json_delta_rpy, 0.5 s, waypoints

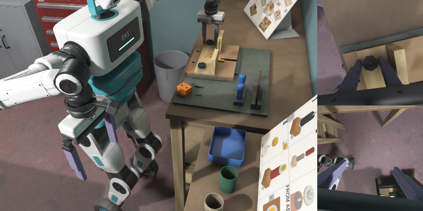R 346 -448 1101, 0 0 -100, 0 -100 0, 128. L 272 557 911, 0 1 -100, 99 13 0, 48. Base. Camera 775 -795 1707, -41 64 -65, 87 48 -7

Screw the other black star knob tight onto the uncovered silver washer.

{"right": {"position": {"x": 0.0, "y": -0.1, "z": -0.2}}, "left": {"position": {"x": 0.3, "y": -0.1, "z": 0.2}, "rotation": {"roll": 0.0, "pitch": 0.0, "yaw": -9.5}, "grip": 0.21}, "base": {"forward": -0.1, "left": 0.0, "turn_left": 0.0}}
